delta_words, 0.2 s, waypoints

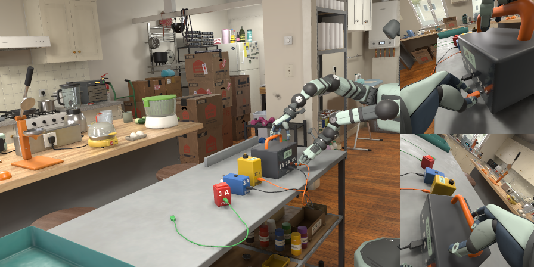R 348 411 1779, -4 98 -20, -100 -4 3, 42, tips 12 1 104, 13 77 105, 5 36 62, -9 34 56. L 434 536 1761, -48 79 37, 59 -2 81, 0, tips 13 -30 104, 14 -49 105, 5 -37 53, -8 -36 47. Base. Camera 573, -1 20 98, 100 7 0

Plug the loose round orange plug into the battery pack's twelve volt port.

R right 3 down 25 near 3 ccw 1 tipright 2 close 1t500500500i501494501m499503510r500500500 L left 4 down 2 away 2 tipaway 0 close 1t507465479i508535476m500500500r500500501 B500500500
